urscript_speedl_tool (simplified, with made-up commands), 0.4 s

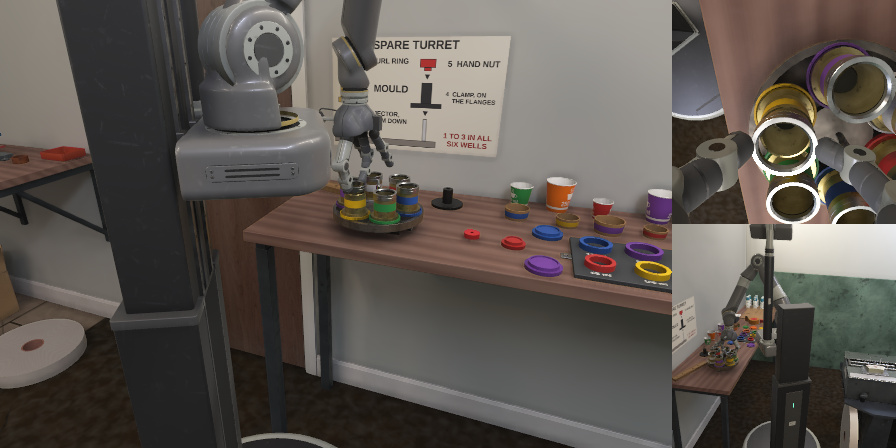R 40 322 1040, 0 100 0, 52 -1 86, 48, tips 0 -36 175, 30 126 156, 0 35 178, -30 126 155. Base. Camera 458, -1 39 92, 100 1 0

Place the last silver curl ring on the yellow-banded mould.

speedl(in_tool([0.002, 0.004, 0.027, 0.02, -0.01, 0.00]), a=5)
rq_move(200)
set_thumb([0.000, 0.000, 0.000])
set_index([0.000, 0.000, 0.000])
set_middle([0.000, 0.000, 0.000])
set_ring([0.000, 0.000, 0.000])
set_base([0.000, 0.000, 0.000])
